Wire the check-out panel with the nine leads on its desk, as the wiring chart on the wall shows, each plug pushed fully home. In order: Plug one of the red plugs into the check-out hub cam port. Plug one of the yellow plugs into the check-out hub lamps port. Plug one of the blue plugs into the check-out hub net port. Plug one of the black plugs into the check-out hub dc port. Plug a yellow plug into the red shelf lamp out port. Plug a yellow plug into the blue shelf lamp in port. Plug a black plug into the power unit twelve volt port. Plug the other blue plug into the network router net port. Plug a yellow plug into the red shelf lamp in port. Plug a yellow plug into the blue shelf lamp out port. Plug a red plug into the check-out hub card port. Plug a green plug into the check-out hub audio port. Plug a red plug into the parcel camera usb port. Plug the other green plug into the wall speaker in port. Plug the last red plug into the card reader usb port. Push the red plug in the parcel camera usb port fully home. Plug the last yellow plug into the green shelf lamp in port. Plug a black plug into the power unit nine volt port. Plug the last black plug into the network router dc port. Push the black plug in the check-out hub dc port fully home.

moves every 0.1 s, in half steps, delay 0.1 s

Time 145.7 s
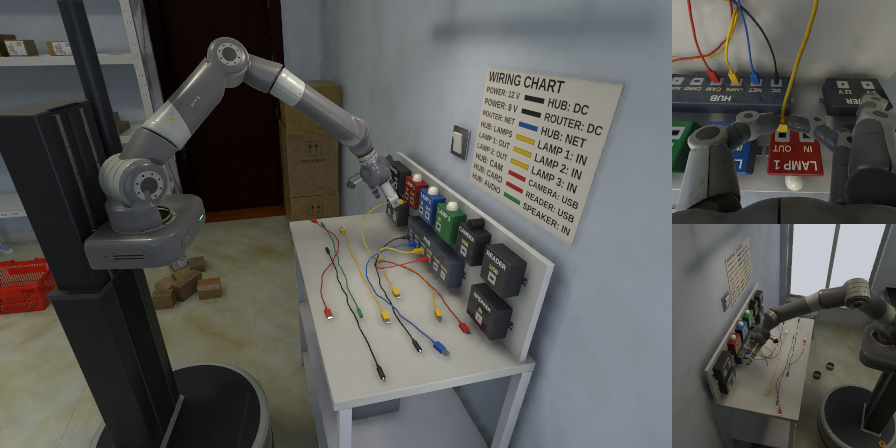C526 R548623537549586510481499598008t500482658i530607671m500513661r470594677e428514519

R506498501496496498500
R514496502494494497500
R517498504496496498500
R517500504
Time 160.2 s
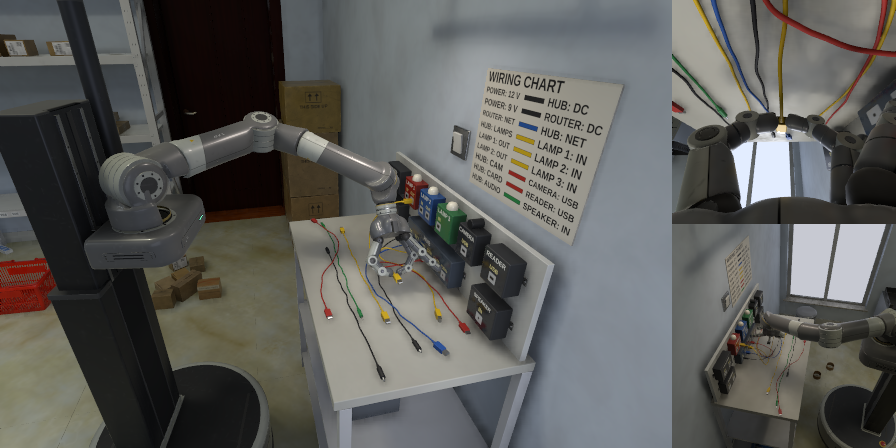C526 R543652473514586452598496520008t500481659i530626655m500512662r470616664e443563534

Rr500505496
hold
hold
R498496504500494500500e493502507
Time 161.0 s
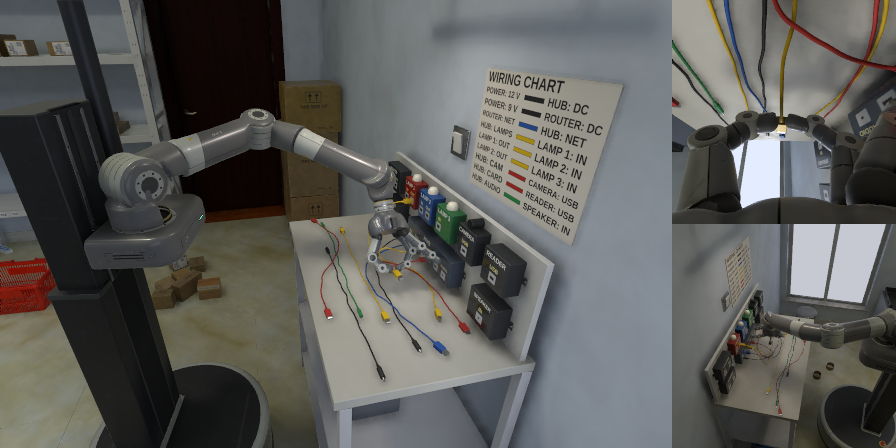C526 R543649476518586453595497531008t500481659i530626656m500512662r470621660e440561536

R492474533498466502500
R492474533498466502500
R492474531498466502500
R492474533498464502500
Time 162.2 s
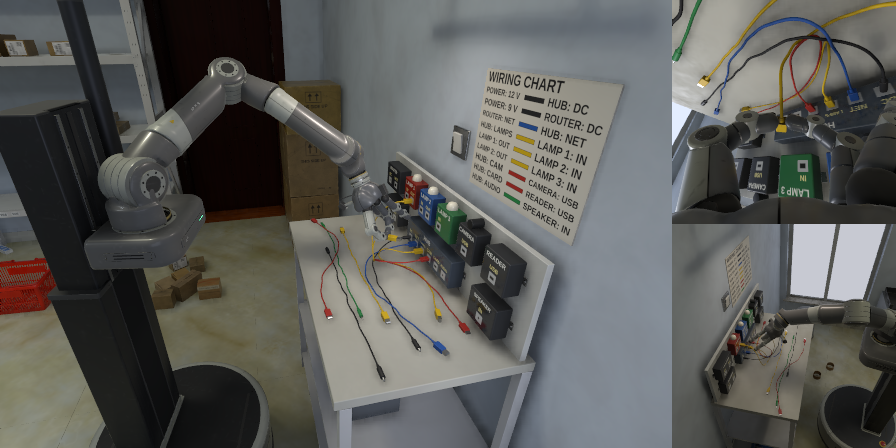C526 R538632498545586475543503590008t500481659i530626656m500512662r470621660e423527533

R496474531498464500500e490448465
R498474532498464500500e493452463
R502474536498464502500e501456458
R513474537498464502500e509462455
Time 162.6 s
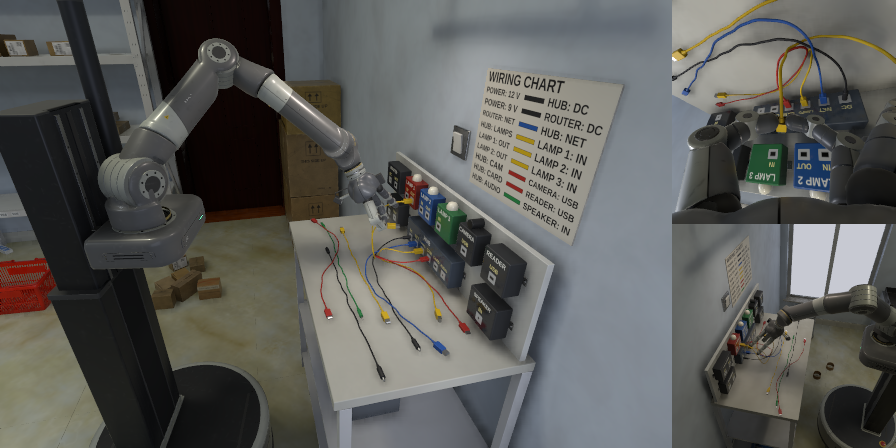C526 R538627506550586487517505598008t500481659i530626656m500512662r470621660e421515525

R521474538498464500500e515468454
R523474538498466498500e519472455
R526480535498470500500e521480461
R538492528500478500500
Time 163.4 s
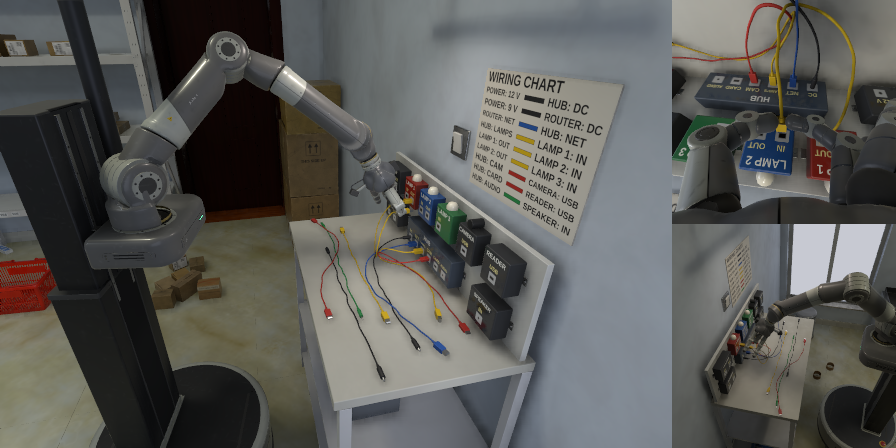C526 R551622519551586501482509598008t500481659i530626656m500512662r470621660e430511514

hold
R502500500
hold
hold
hold
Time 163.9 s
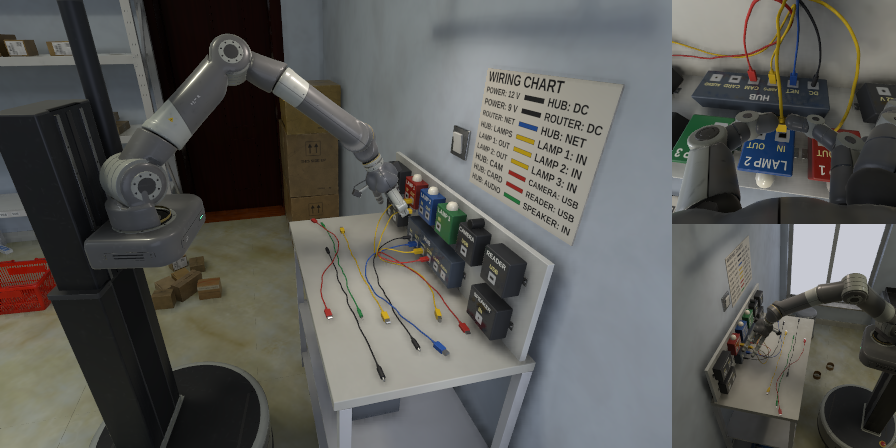C526 R552623519551586502482508598008t500481659i530626656m500512662r470621660e432512514

R508498503504498502500
R517494506506498503500
R521496504
R515500504502500502500
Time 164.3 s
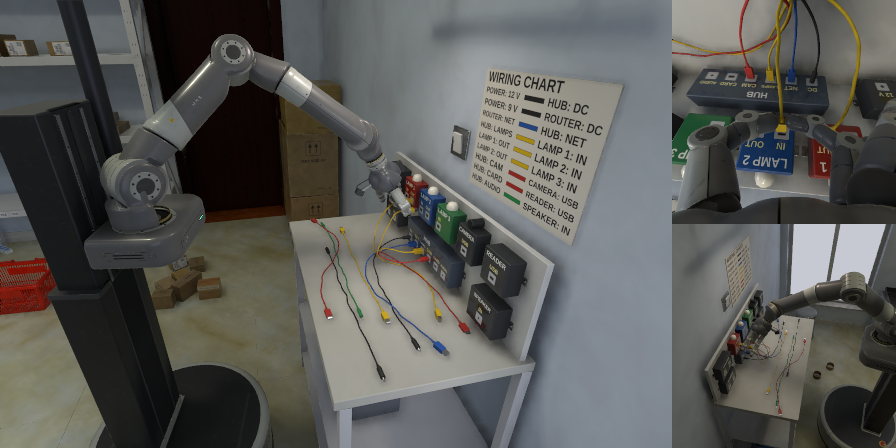C526 R555622519550586504482506598008t500481659i530626656m500512662r470621660e434512512

R513502505
R514502500
R512502501
R508500503
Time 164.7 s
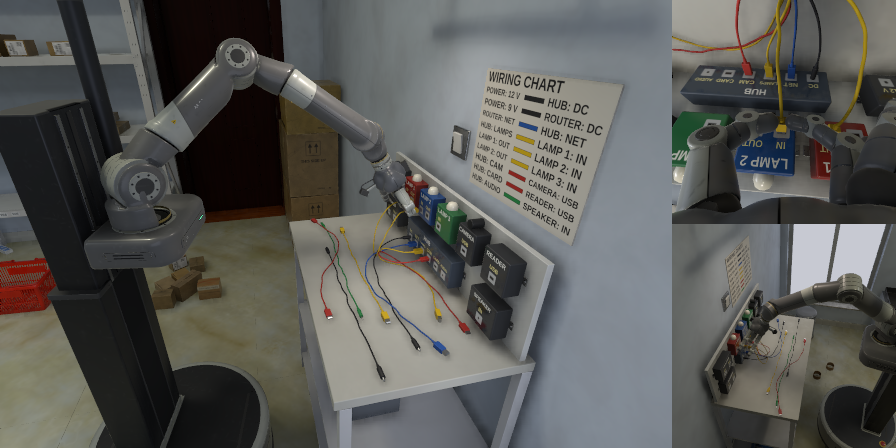C526 R558623520550587505482505598008t500481659i530626656m500512662r470621660e437514512

R506498501
hold
hold
R508498501
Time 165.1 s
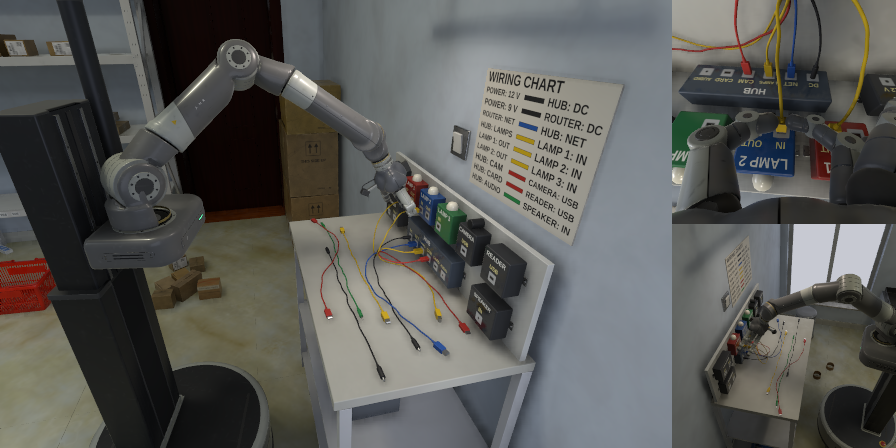C526 R558623520550587505482505598008t500481659i530626656m500512662r470621660e437515512

R512498503500498498500
R510500501503498488500
R506502499505498477500
R504502500505498473500
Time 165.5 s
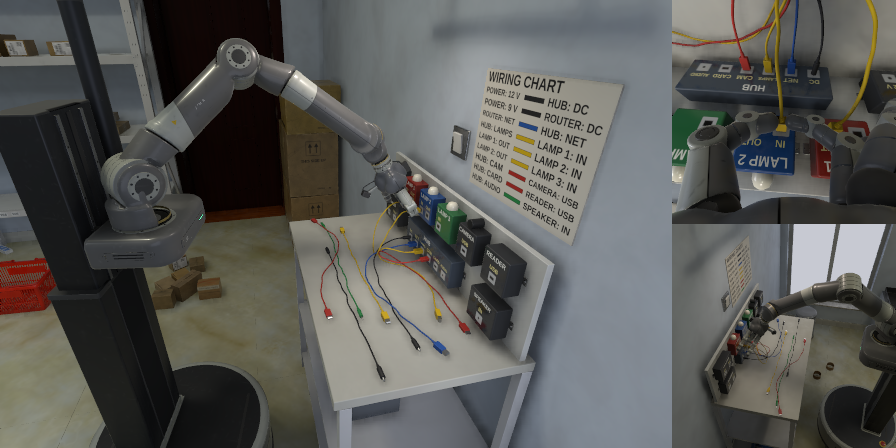C526 R559623521555583507481504598008t500481659i530626656m500512661r470621660e437514511

R504502500505500473500
R504502500505500473500
R504502498505498473500
R506502497505498473500
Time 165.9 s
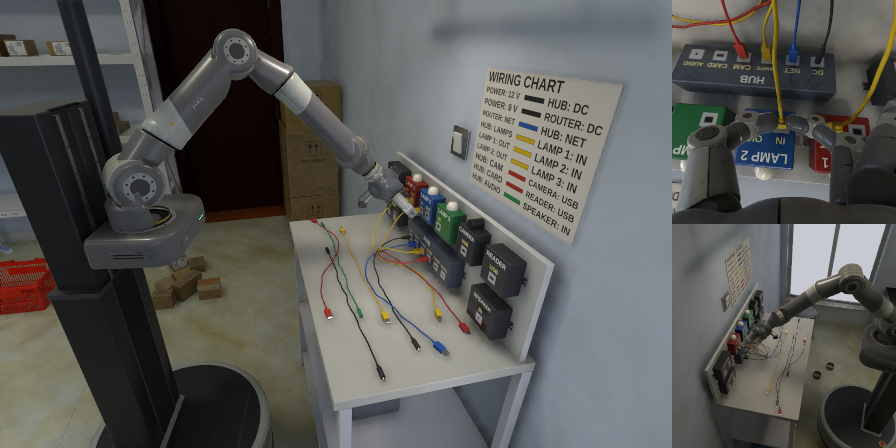C526 R559623521568572509482505598008t500481659i530626656m500512661r470621660e439509501

R506500501505498475500
R510498503504498485500
R514498502
R516498502500498498500r500505495
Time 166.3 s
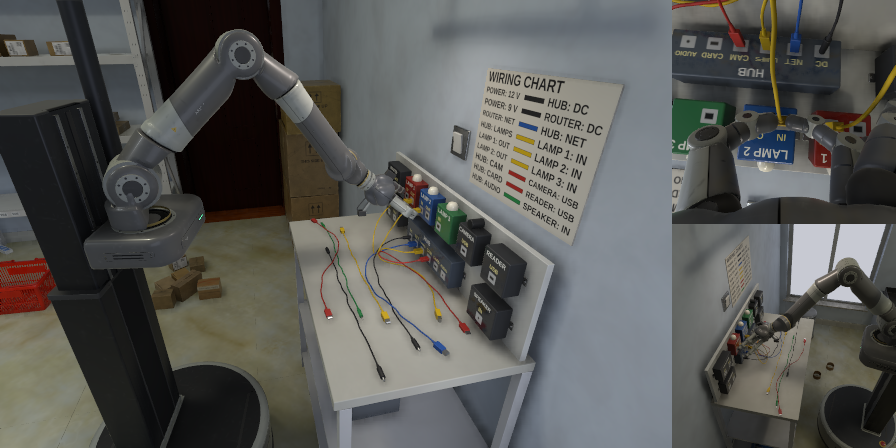C526 R560623520579560512482504598008t500480659i530626656m500512661r470621660e444508489

R521498504
R523498503
R521500504r500505495
hold
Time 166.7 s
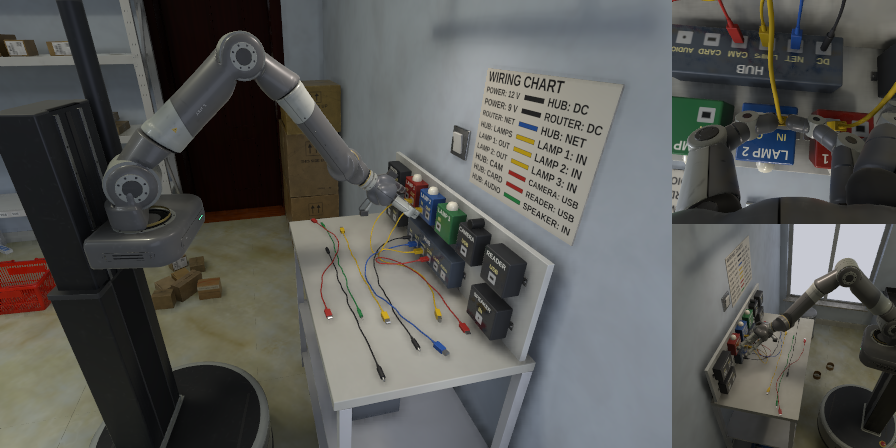C526 R562623521579560512481505598008t500481658i530626656m500512661r470622659e445509489

hold
R508500503
R502500502
R498500502
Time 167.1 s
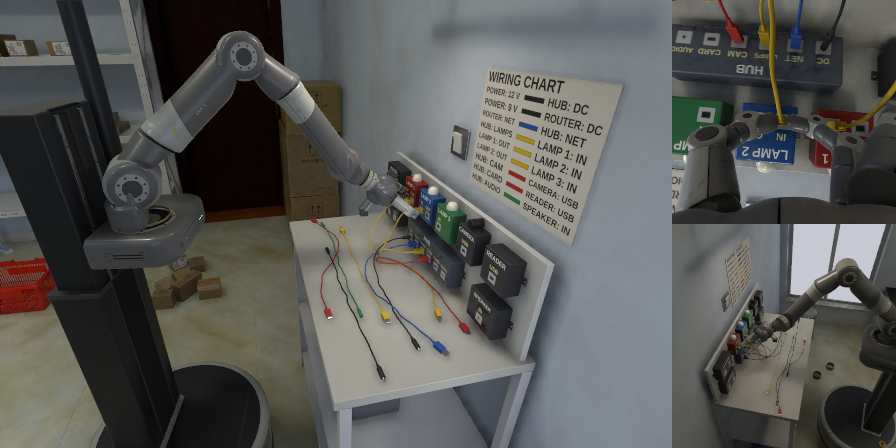C526 R562623521579559512481505598008t500481658i530626656m500512661r470623658e445509489

R496500500
R496500500
hold
Rr500505495
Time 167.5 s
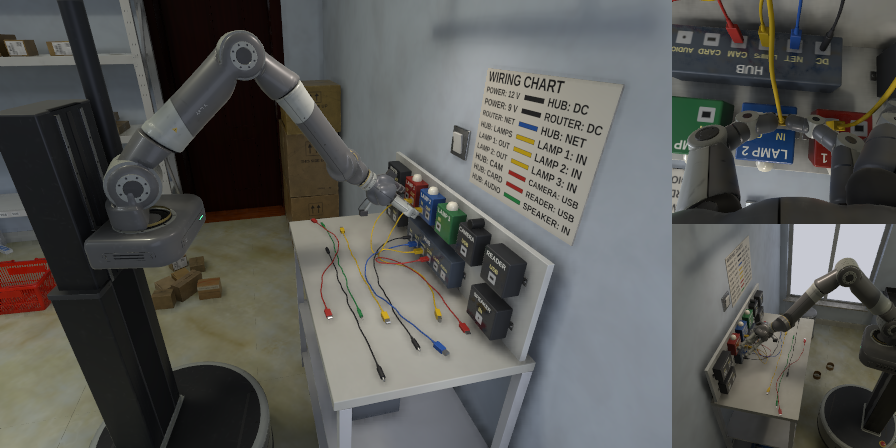C526 R561623521580559512481505598008t500481659i530626656m500512661r470624658e445508489

hold
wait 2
Rt500504498m500493497r500502498
Rt500500499m500499500r500500501
Rt500498500m500502500
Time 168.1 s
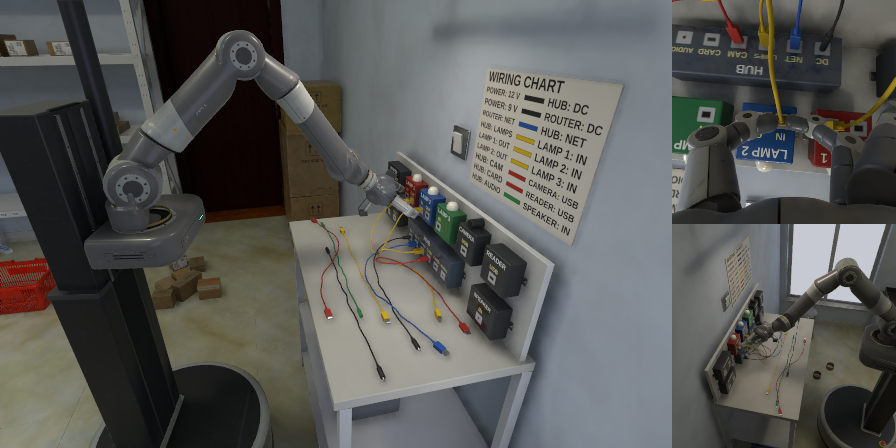C526 R561623521579559512481505598008t500481659i530626656m500512661r470625657e445508489

Rt500497500m500503500
Rt500496500m500505500
R502500500t500493500m500510500
Rt500497499i500499501m500508499
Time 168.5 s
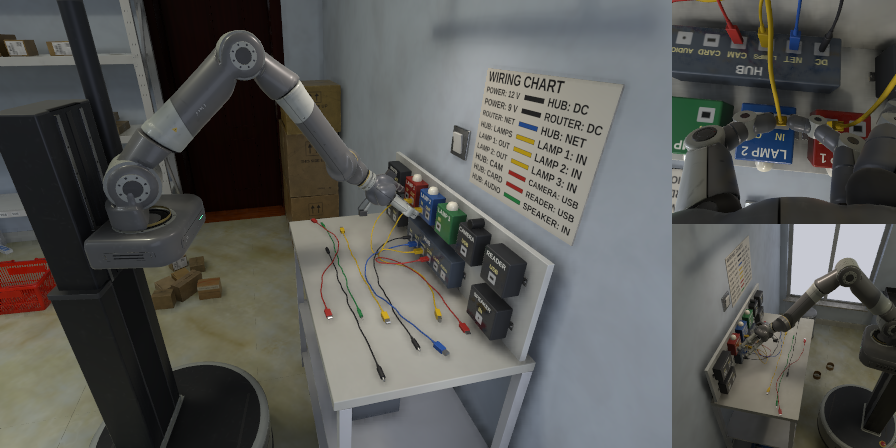C526 R561623521579559513481505598015t500477659i530626656m500515661r470624657e445508489

Rt500499499m500505499
hold
Rt500501500
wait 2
R496494498
R490484497
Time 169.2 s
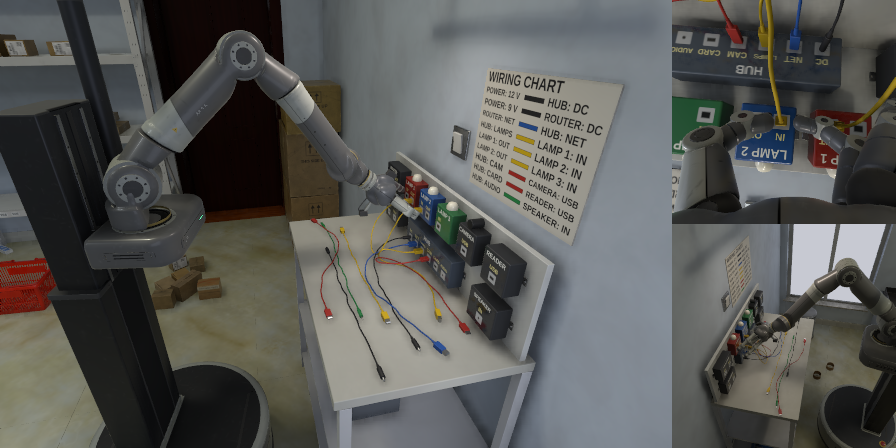C526 R561623521579559512481505598023t500476658i530625656m500522660r470625657e445508489

R485478496500500504500
R485476496501498512500
R487474495500496520500
R487472494501494526500
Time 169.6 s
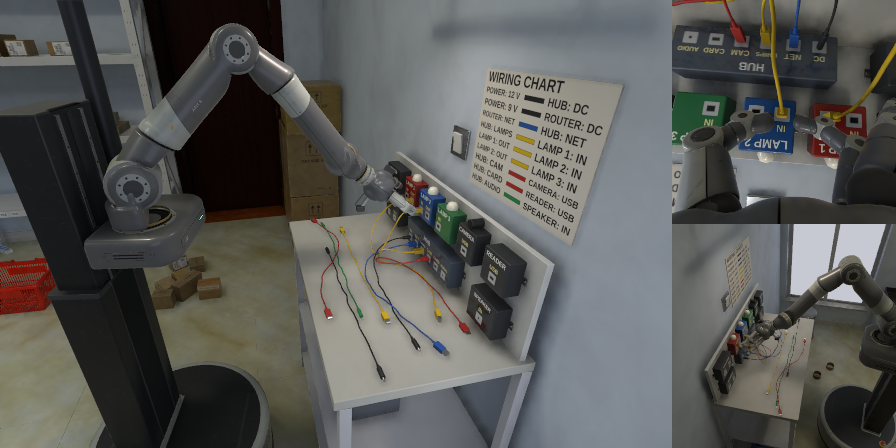C526 R558619520577562513480504598023t500476658i530625656m500522660r470625657e441504488

R483472496501494528500
R485470496502494530500
R487474495501494528500
R489480495503496524500
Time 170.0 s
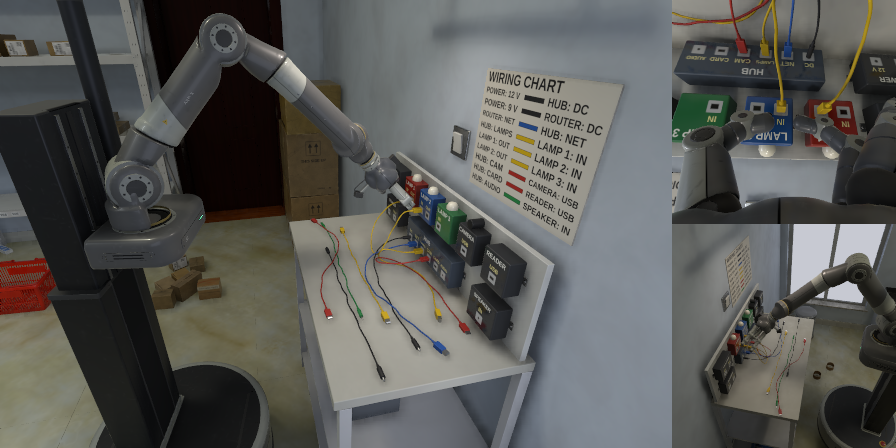C526 R555613520562576517475498597023t500476658i530625657m500522660r470625657e435501491

R493486495502496518500
R496490497499498512500
R498494498
R498496500500500504500
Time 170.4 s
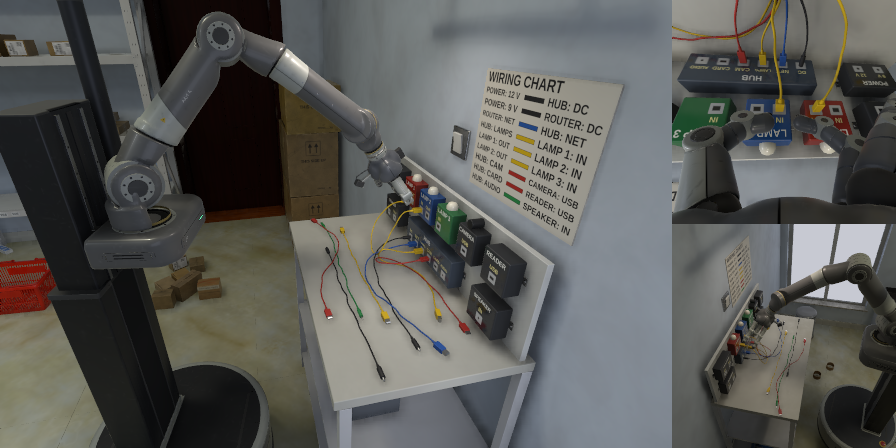C526 R553610519551584520473494596023t500476658i530625657m500522660r470625657e434500492

hold
hold
hold
hold
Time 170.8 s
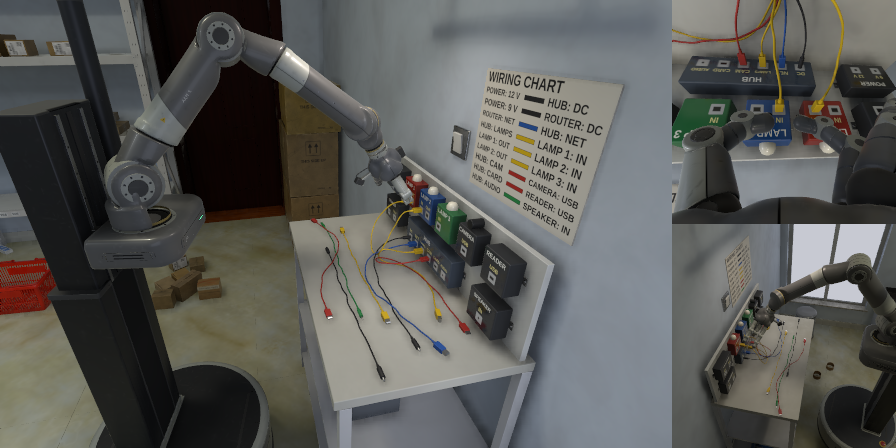C526 R552610519549585520473493596023t500476658i530625657m500522660r470625657e434501492

R496504486500504500500
R492508471500508500500
R487514455500512500500
R483520440500518500500
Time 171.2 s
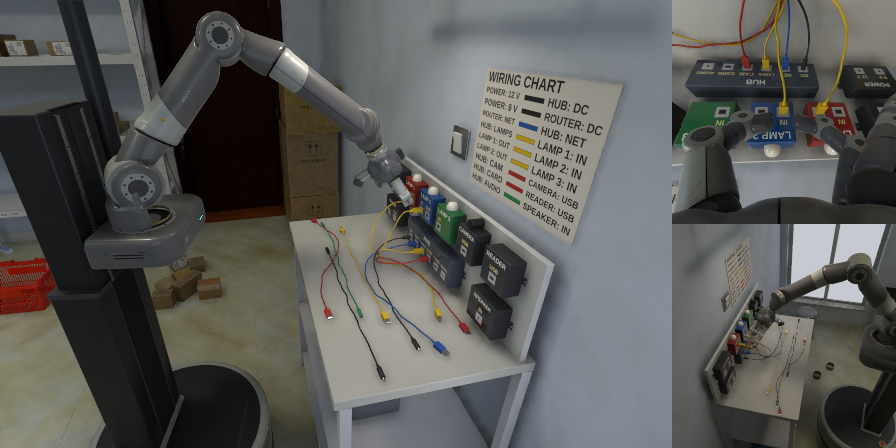C526 R552611516550585519476493597023t500476658i530625657m500522660r470625657e434500491

R479526424498524500500e490494501
R479530412498528502500e492498503
R487530409500528502500e502502502
R495530406498528502500e510508503
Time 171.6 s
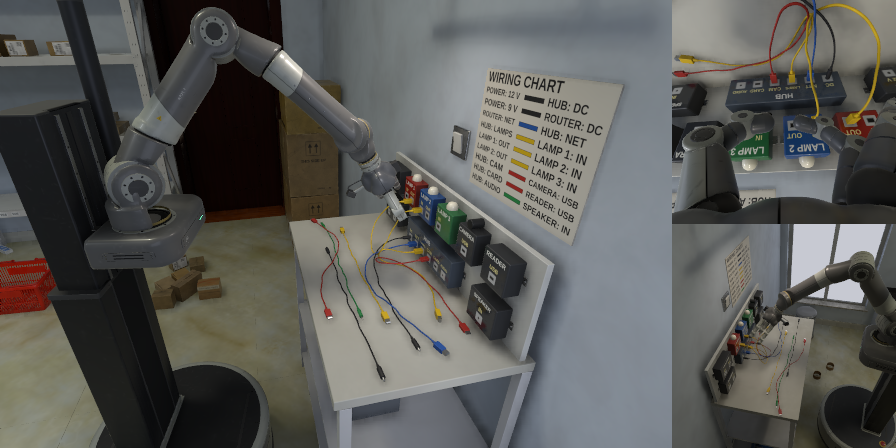C526 R547616500552585510493493600023t500476658i530625657m500522660r470625657e432498490

R501534407498530502500e517514506
R505534409498532500500
R505532409498530500500
R505532407498530502500
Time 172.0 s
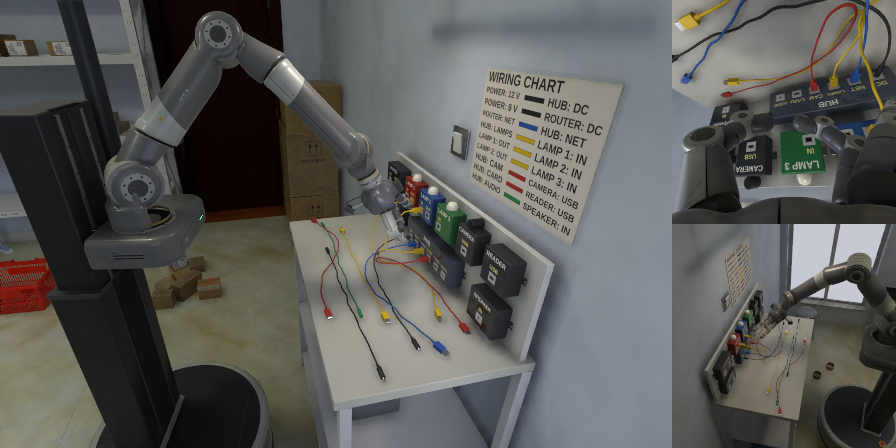C526 R547623479552585497516494599023t500476658i530625657m500522660r470625657e436501491

R507532405498530502500
R507534408498530500500
R507534408498530500500e536538512
R505532407498530500500e536542512
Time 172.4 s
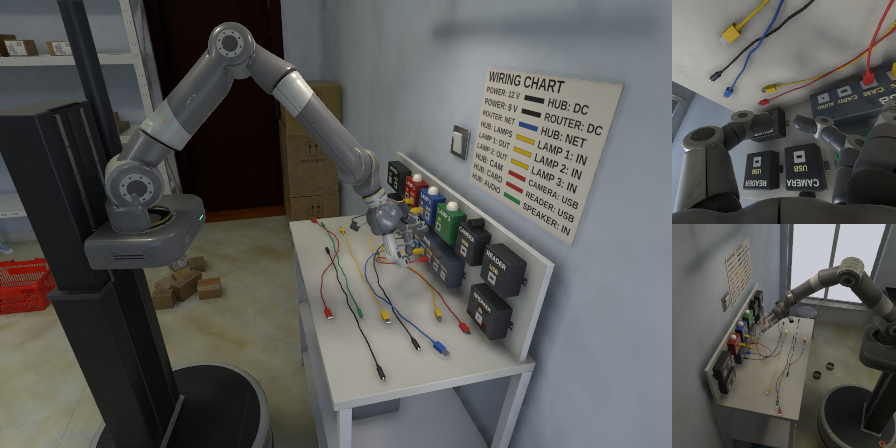C526 R548630458549586485538494592023t500476658i530625657m500522660r470625657e443507491

R503532409500530500500e537542506
R499532407500530502500e538544501
R497532410498530502500e538544497
R496532418498528500500e536544496
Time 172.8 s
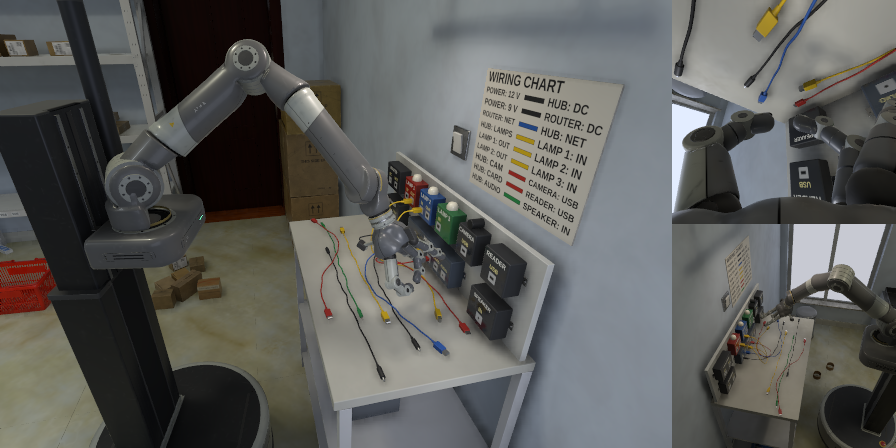C526 R549638437543587474558495581023t500476658i530625657m500522660r470625657e451517492

R499538442500518500500e530540494
R498542466500510500500e525534491
R498534486
R500524496
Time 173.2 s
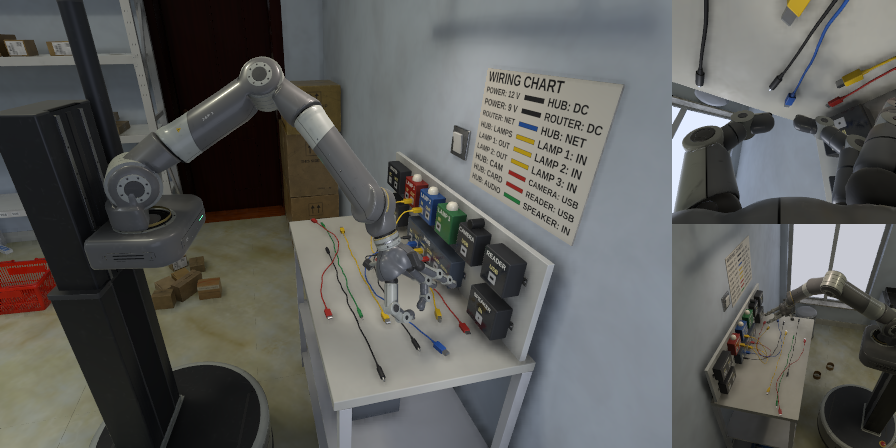C526 R548646423538587468570495571023t500476658i530625657m500522660r470625657e458525490

R498516500
R500508502
hold
hold
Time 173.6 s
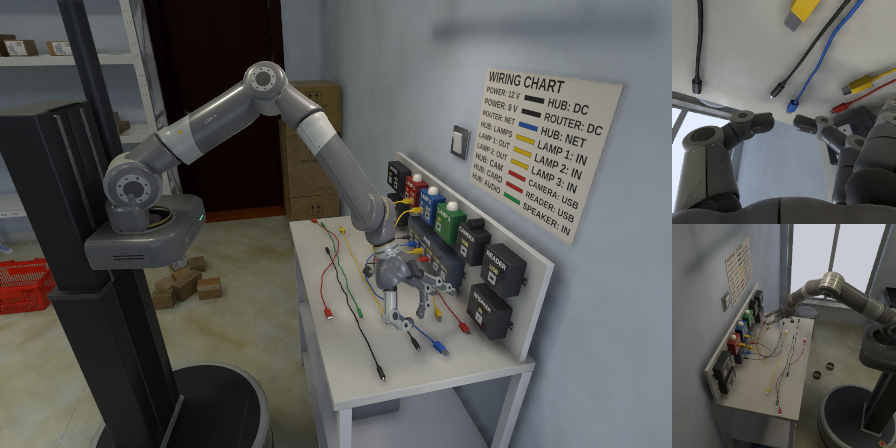C526 R548650423538587468570496571023t500476658i530625657m500522660r470625657e459527489

hold
R500514498500498500500
R500528498500494500500
R502544496500492500500
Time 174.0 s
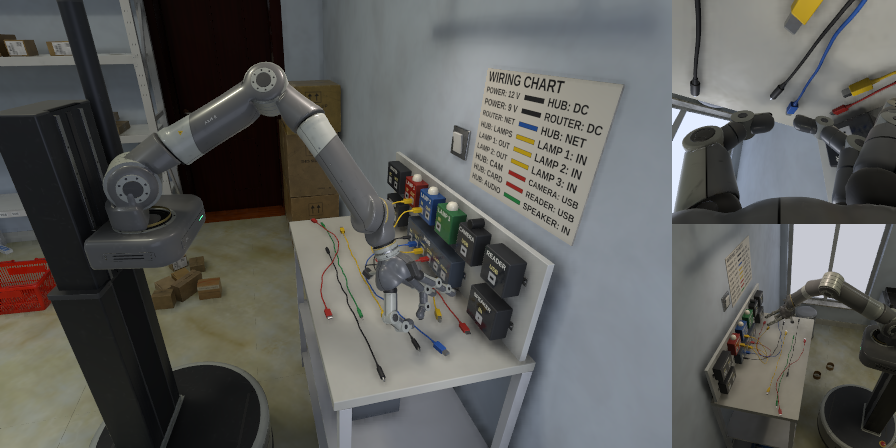C526 R548652423539587468569496572023t500476658i530625657m500522660r470625657e460527488

R502550496500490500500
R502546498500492500500
R502534498
R500526500
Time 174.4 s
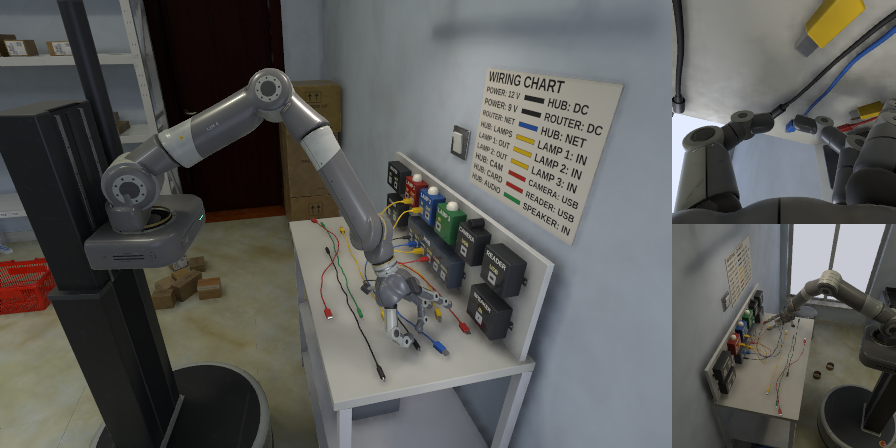C526 R549662422540587470565496576023t500476658i530625657m500522660r470625657e464530480

R500520500
R500514500i500502498
R498512500
hold
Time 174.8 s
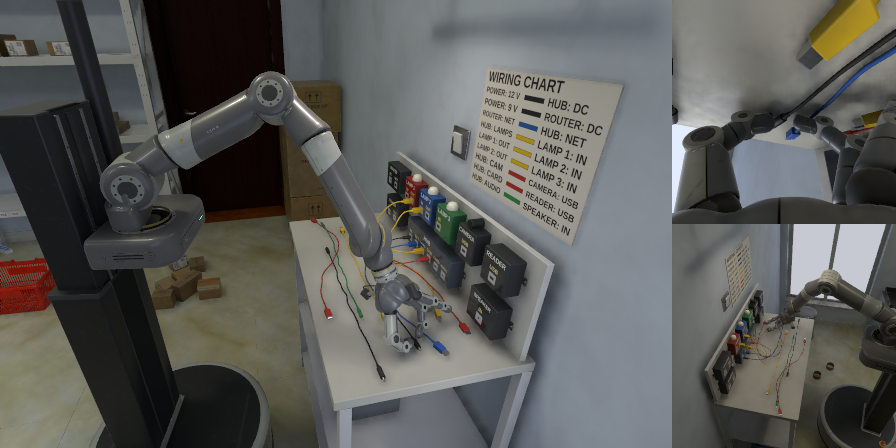C526 R549665422541586471565495576022t500476657i530627655m500522660r470625657e465531477

hold
Rt500504501i500497502m500495500
hold
Rm500495500
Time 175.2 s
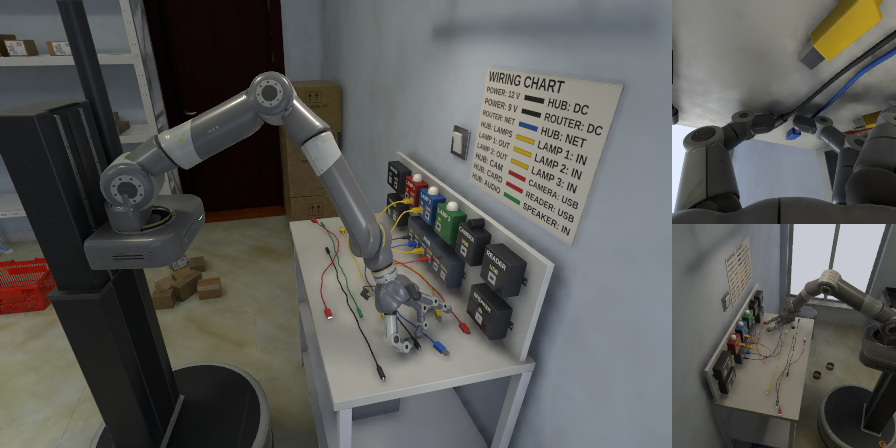C526 R549665422541587471565495576021t500477657i530627655m500521660r470625657e465531477

Rt500503501m500495500
Rt500503501m500495500
Rm500495500
Rt500504500m500495499
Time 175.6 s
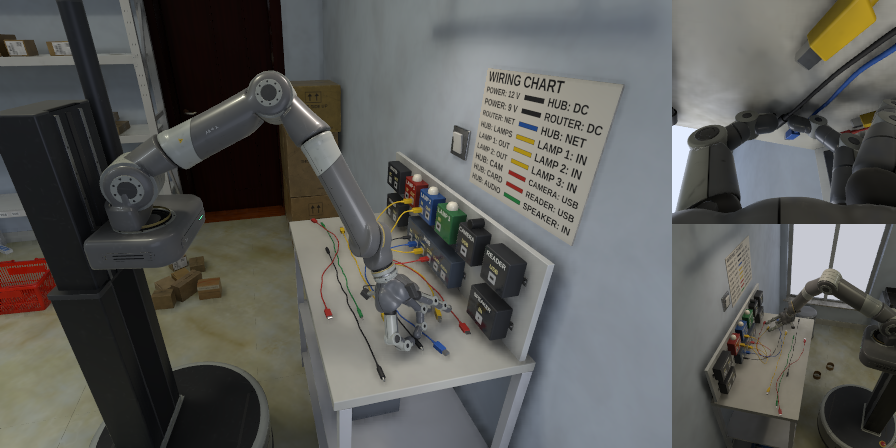C526 R549665422541587472565494576010t500481658i530625657m500514660r470625657e465531476

Rt500501499m500496498
Rt500501498i500498502m500496497r500496503
Rt500503499i500497503m500495498r500495504
R498504498i500496503r500495505
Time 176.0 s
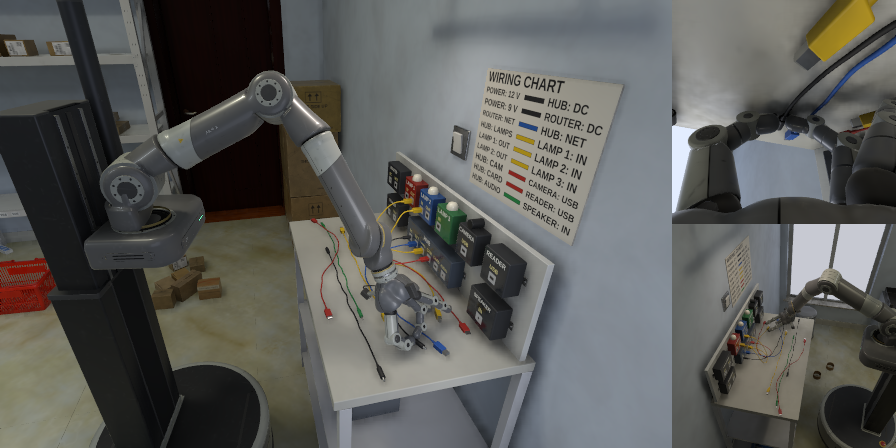C526 R549665423541587472565494576006t500482657i530625657m500511659r470622659e465531475

R498496498t500503499i500495504r500496504
R498484498t500504498i500495504m500494497r500495504
R498472496t500505498i500496503m500493497r500498502
R498462500m500492496
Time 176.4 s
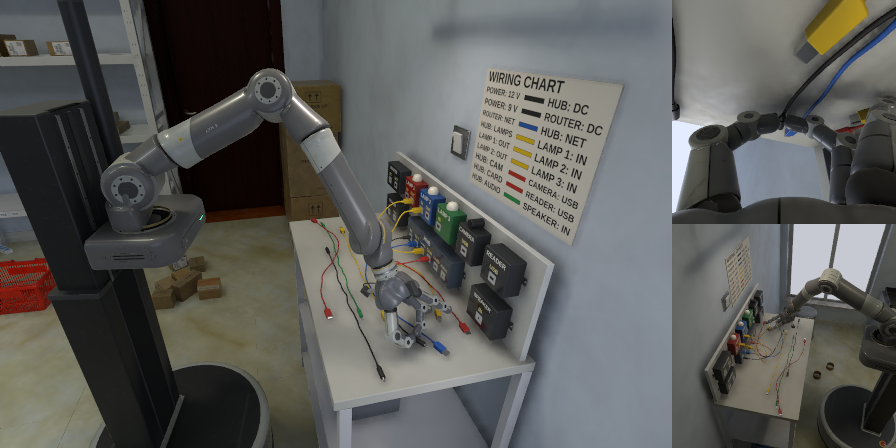C526 R549662422541587471565494576005t500483657i530617664m500511660r470617664e464530476

R500454500t500506497i500502499r500498501
R500454500t500507497i500501499m500490495r500497502
R500464498t500507496i500499501m500489494r500495504
R500480500t500508496i500496503r500492505e492494515
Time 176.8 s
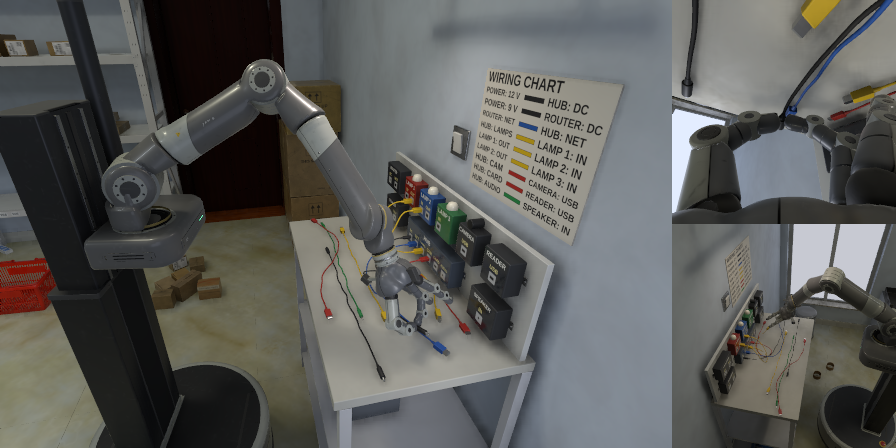C526 R549653422541587471565495576004t500483658i530615665m500511660r470615665e461525481

R500492500i500493505m500488494r500492505e497500510
Ri500495503e501502506
Ri500497502m500488493r500493504
Ri500497502r500492504
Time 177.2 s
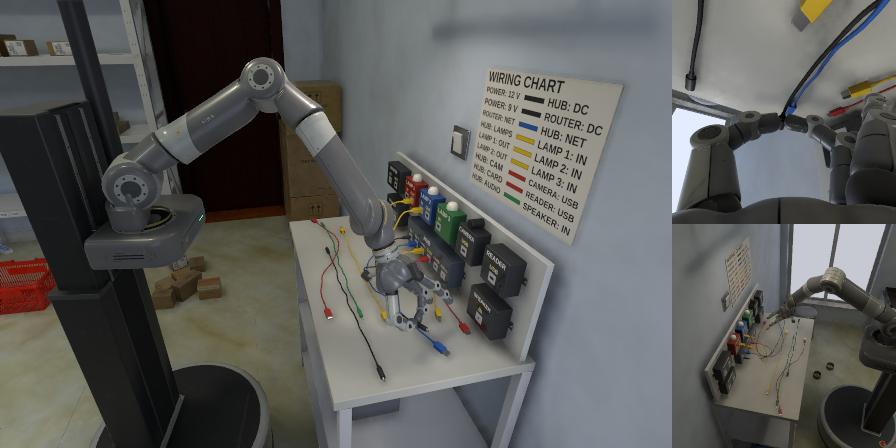C526 R549651422540587470565496576004t500483658i530608670m500511661r470606671e460524483

Ri500495503r500493504
Ri500497502r500494503
hold
Ri500499501r500497501
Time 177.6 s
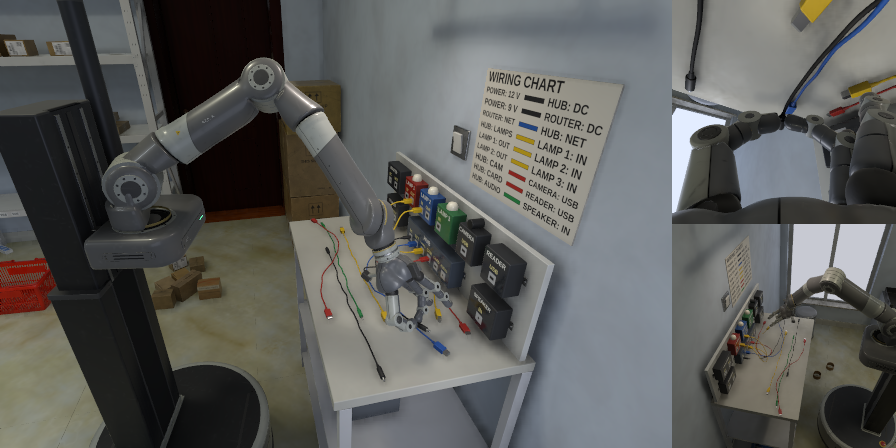C526 R549651422540587470565496576004t500483658i530605672m500511661r470598675e460525483

Ri500499500r500497501
Ri500501499
Ri500503498
R498500500500498500500
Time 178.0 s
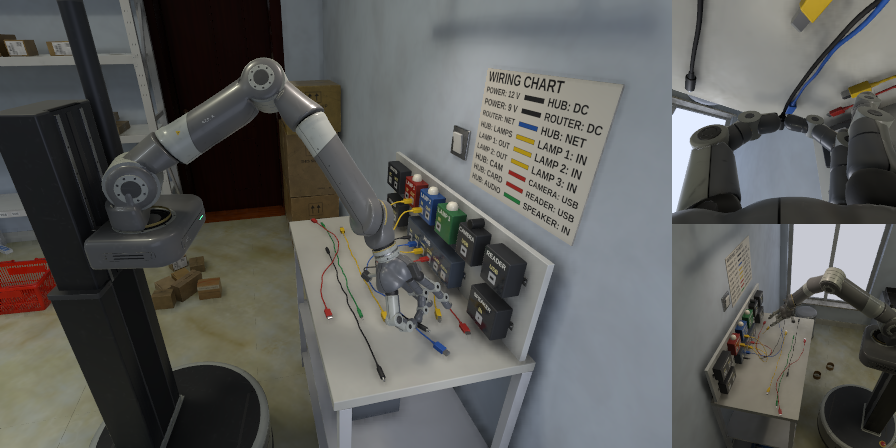C526 R549651422540587470565496576004t500483658i530601674m500511661r470595676e460525483

R487498508
R474494515500496500500
R455492530500492500500
R438488538500488498500
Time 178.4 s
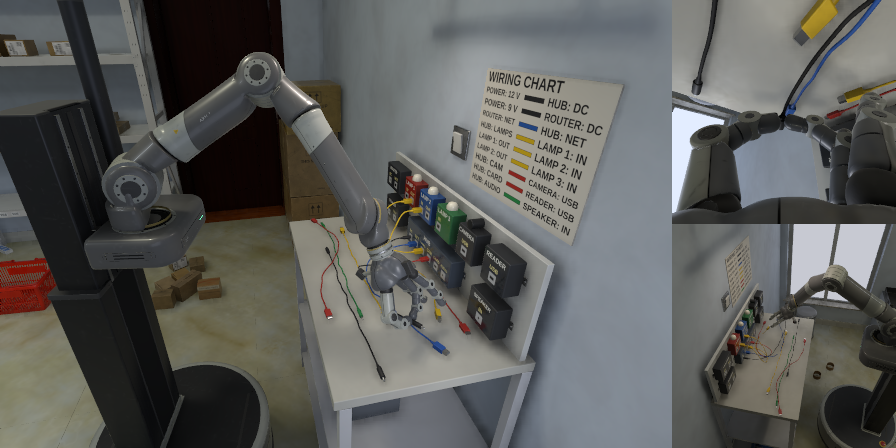C526 R545650425541586471563496578004t500483658i530606672m500511661r470595676e458521482

R423488548502486500500
R415486551502486500500t500509495m500486492
R414486555502486500500t500511494m500483490
R414486557502484500500t500512493m500481488
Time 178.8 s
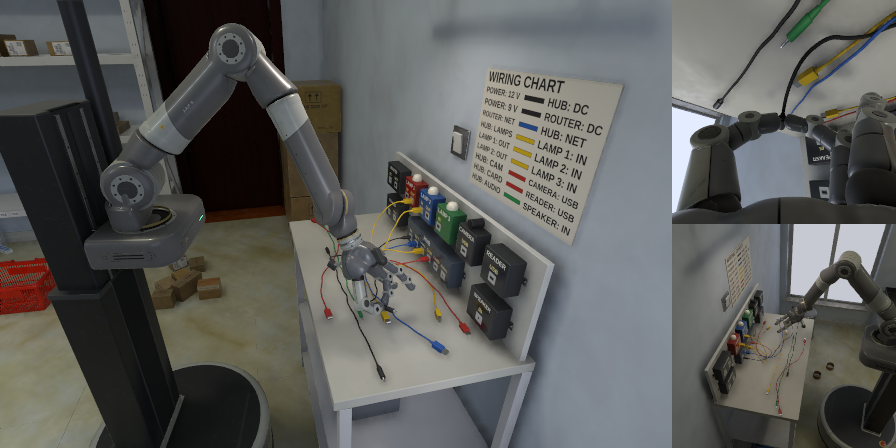C526 R528648436545586476554495584004t500484658i530606672m500511661r470595676e448507473

R419488562502484502500t500513491m500479486
R428492569502484502500t500515490m500477484e458466485
R444496583502482502500m500476483e468476502
R461498591502480504500e477486523
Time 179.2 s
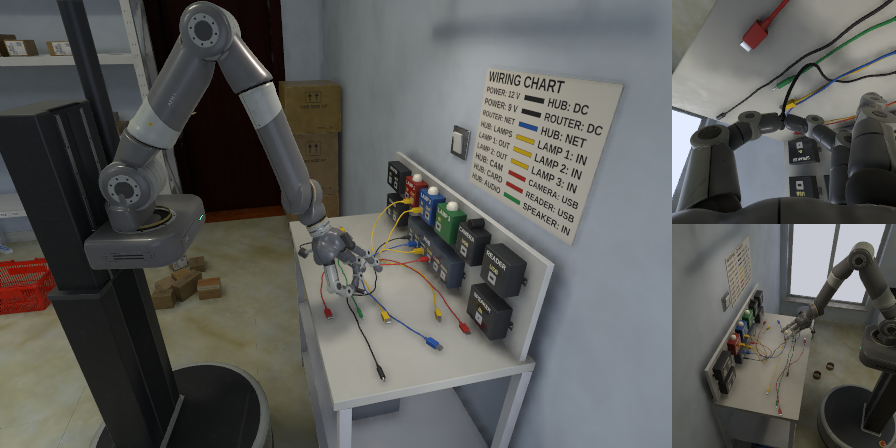C526 R511645451548586483543494590004t500484658i530606672m500511661r470595676e437497466

R472500598501478506500e480492537
R476500602500478504500m500478485
R476502602502480504500t500511493i500500499m500483489r500497501
R476500600502480504500t500508495m500488493
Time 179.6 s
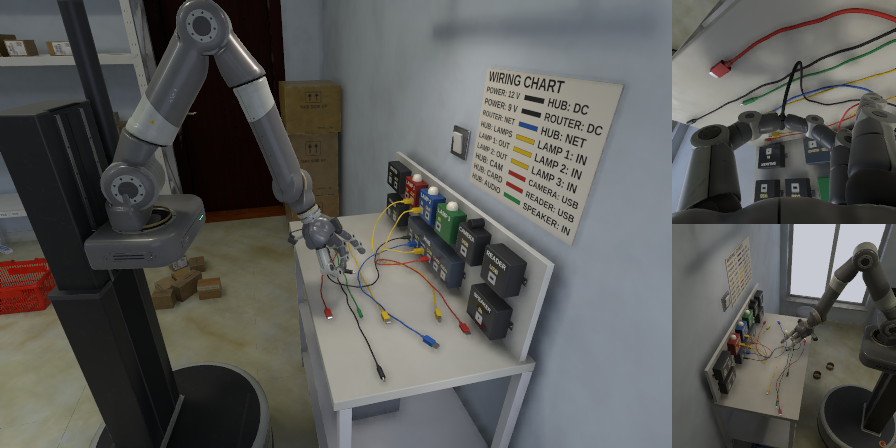C526 R504645473548587491528494596004t500484658i530606672m500511661r470594676e432494473

R478500599502480504500r500498501
R478500601502478504500i500505497r500501500
R478500599502478504500
R476500600500478504500
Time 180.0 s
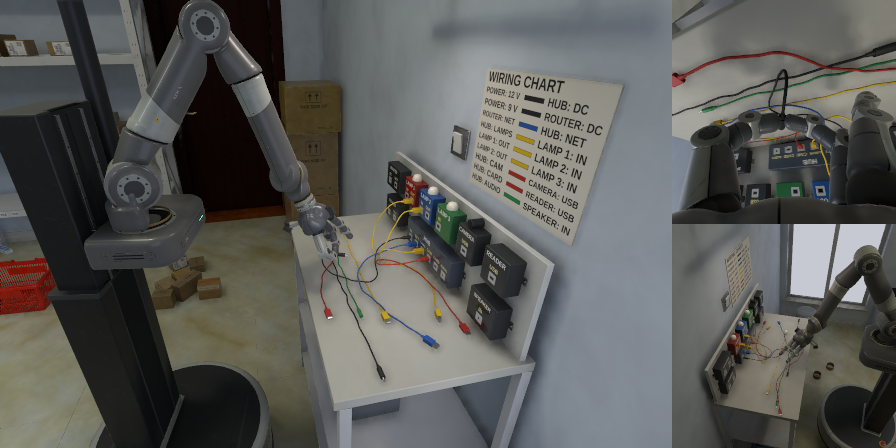C526 R499645495546589500513493599004t500484658i530603674m500511661r470593677e428494483

R476500602500480504500
R478500601502480504500
R488500600502480502500
R502502598502480500500m500487492r500501499
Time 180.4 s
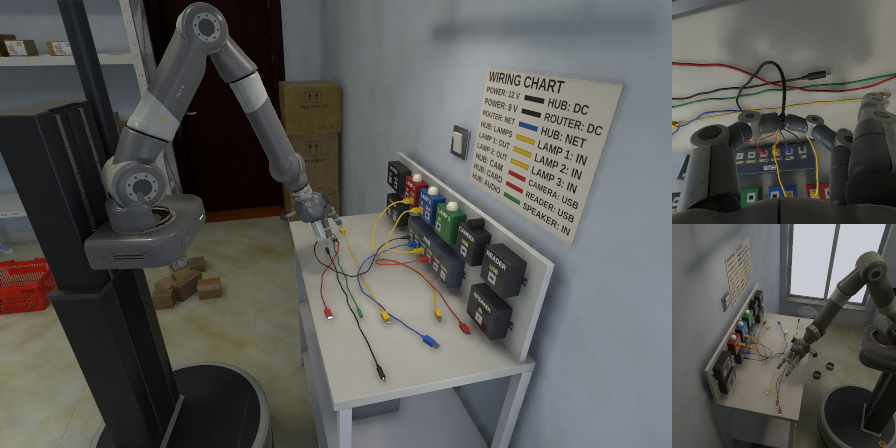C526 R494645518543590508497493600004t500484658i530607671m500511661r470594677e423495495

R528506595502482500500m500488493
R551508584500486498500
R566510579500488496500t500509494m500486491e501548572
R570510576502490496500t500511493m500484490e508554566
